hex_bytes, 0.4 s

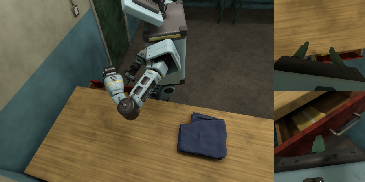R -226 1162 926, -54 57 -61, -75 0 66, 0. L -256 908 659, -8 99 -11, -81 0 58, 70. Base. Camera 1893, -8 80 59, 100 10 0

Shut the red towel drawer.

8DF740940800800800FFF8008008008008008005C4800800800
